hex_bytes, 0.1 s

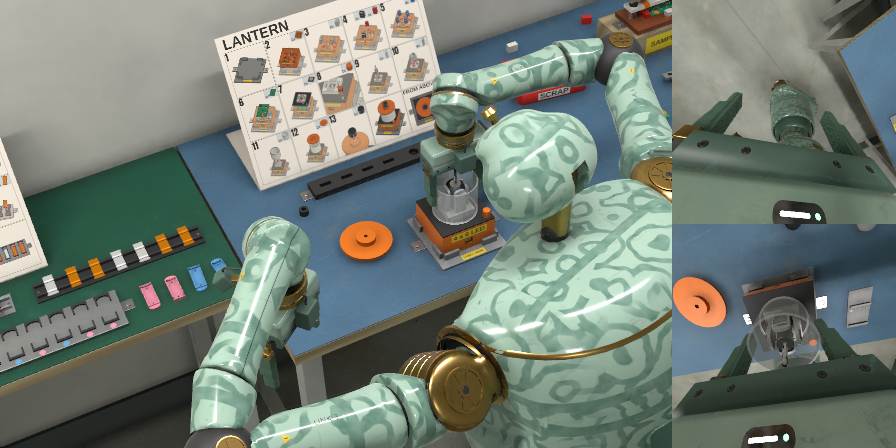R 114 1364 1439, 0 100 1, 91 0 42, 81. L -151 1254 1009, 0 100 0, 46 0 89, 110. Base. Camera 1471, -5 71 71, 100 7 0

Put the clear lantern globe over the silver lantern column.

800800800800800800244800800800800800800000800800800
